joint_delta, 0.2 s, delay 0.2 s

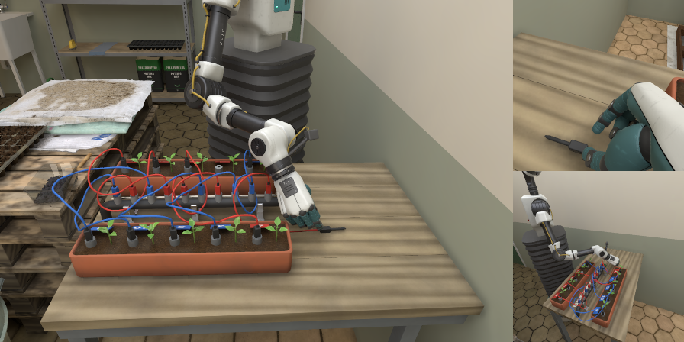R joints 1 26 88 20 -46 58, 494 -386 44, 33 43 -84, 71 -70 -8, 9, tips 15 30 124, 15 64 125, 7 43 74, -10 40 66, -21 39 60. Torso joints 439. Base. Camera 794 -972 586, -55 64 -53, 76 65 1

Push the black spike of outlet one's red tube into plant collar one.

R506488477507520489499t500499500i500500500m500500500r500500500l500500500 B500500500
